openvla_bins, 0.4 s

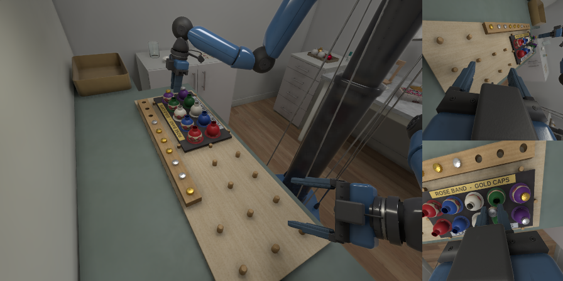R -151 -224 812, -22 78 58, -47 -61 64, 23. L 179 128 394, -67 6 74, 17 -96 23, 75. Base. Camera 511, 7 -75 -66

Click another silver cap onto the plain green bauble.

162 115 151 128 128 128 0 128 128 128 128 128 128 203 128 128 128
